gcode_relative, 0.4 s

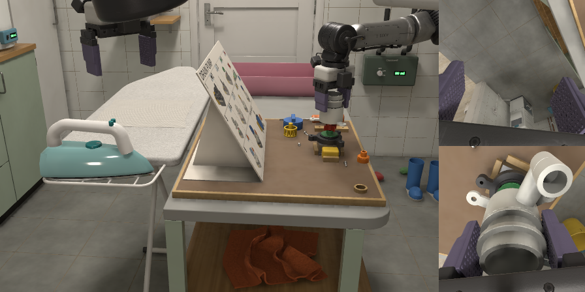R 354 -131 153, 0 0 -100, -19 -98 0, 61. L 360 466 351, 0 0 -100, 0 -100 0, 94. Base. Camera -378 854 523, 72 -59 -38, -64 -77 -1

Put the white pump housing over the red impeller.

T1 G91 G1 X0.0 Y-0.2 Z-3.4 A0.0 B0.0 C0.0 S50.9
